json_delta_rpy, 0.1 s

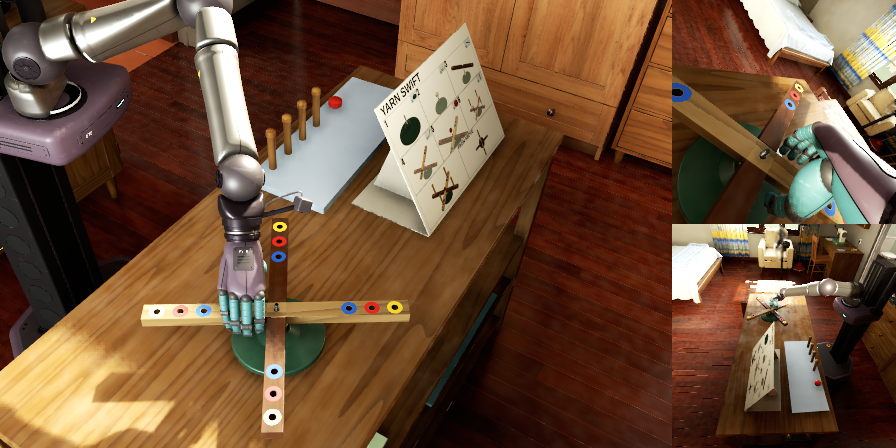R 602 -267 77, -1 -2 -100, 37 -93 1, 53, tips 15 13 124, 21 80 125, 4 81 126, -13 81 121, -27 83 110. Camera 929 -912 979, -20 69 -69, 96 29 2

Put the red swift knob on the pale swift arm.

{"arm": {"position": {"x": 0.0, "y": 1.1, "z": 14.1}}}
